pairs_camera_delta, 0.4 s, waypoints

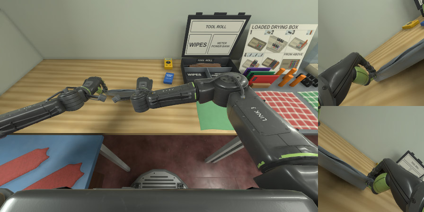R -87 -93 623, -1 13 99, -2 -99 13, 0, tips 16 32 123, 21 46 124, 4 43 124, -12 47 121, -27 86 110. L -301 -93 623, 3 15 99, -3 99 -15, 0, tips 16 -35 124, 21 -49 125, 8 -50 125, -12 -47 122, -28 -49 109. Base. Head 0 52. Camera 503, 0 -61 -79

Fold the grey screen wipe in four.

R: position x=+0 y=+38 z=-1 rotation rx=+6.5 ry=+0.0 rz=+0.0 thumb thumb_x=+4 thumb_y=+34 thumb_z=-17 index index_x=-4 index_y=-20 index_z=-11 middle middle_x=+2 middle_y=-7 middle_z=-5 | L: position x=-1 y=+38 z=-1 rotation rx=+6.5 ry=-0.2 rz=-0.5 thumb thumb_x=+5 thumb_y=-42 thumb_z=-23 index index_x=-4 index_y=+24 index_z=-13 middle middle_x=-4 middle_y=+12 middle_z=-7 ring ring_x=+0 ring_y=+0 ring_z=+0 little little_x=+0 little_y=+0 little_z=+0 | base forward=+0 left=+0 turn_left=+0.0
